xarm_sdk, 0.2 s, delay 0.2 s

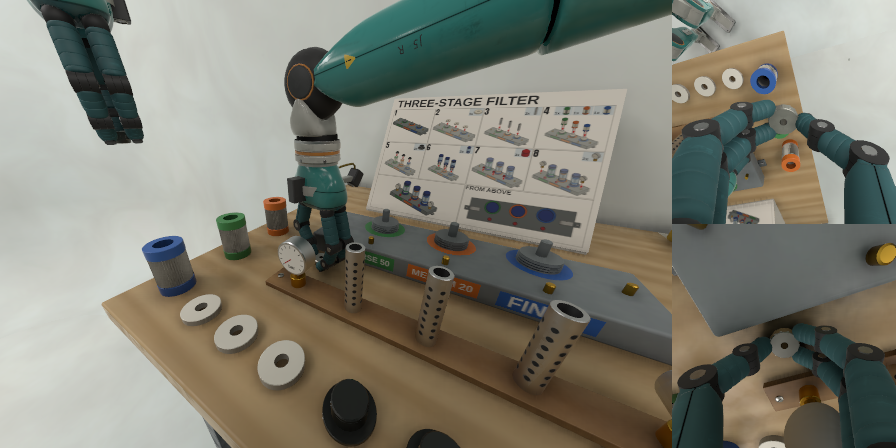R 507 25 17, 1 1 -100, -72 -69 -1, 16, tips 0 -19 145, 12 15 147, -12 14 147. L 480 249 207, 0 -1 -100, 75 66 -1, 16, tips 0 18 145, 12 -15 146, -12 -14 146. Base. Head 0 25. Camera 200 0 217, 91 0 -42, 0 -100 0
right.set_servo_cartesian([506.8, 24.9, 17.1, -179.5, 0.0, -46.4])
right.set_gripper_position(111)
right.move_thumb(0.0, -18.7, 145.2)
right.move_index(11.5, 15.4, 146.8)
right.move_middle(-11.5, 14.4, 146.7)
left.set_servo_cartesian([480.3, 248.9, 207.3, -179.6, 0.5, 131.3])
left.set_gripper_position(105)
left.move_thumb(0.0, 18.2, 145.3)
left.move_index(11.5, -15.2, 146.0)
left.move_middle(-11.5, -13.8, 146.2)
base.move(0.0, 0.0, 0.0)
head.move(0.0, 25.1)

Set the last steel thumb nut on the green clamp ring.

right.set_servo_cartesian([506.8, 24.9, 32.8, -179.5, 0.0, -46.4])
right.set_gripper_position(8)
right.move_thumb(0.0, -12.3, 143.1)
right.move_index(11.5, 10.6, 145.2)
right.move_middle(-11.5, 10.9, 145.3)
left.set_servo_cartesian([480.3, 248.9, 207.5, -179.6, 0.5, 131.3])
left.set_gripper_position(6)
left.move_thumb(0.0, 9.4, 142.3)
left.move_index(11.5, -8.4, 143.4)
left.move_middle(-11.5, -8.6, 144.1)
head.move(0.1, 25.0)
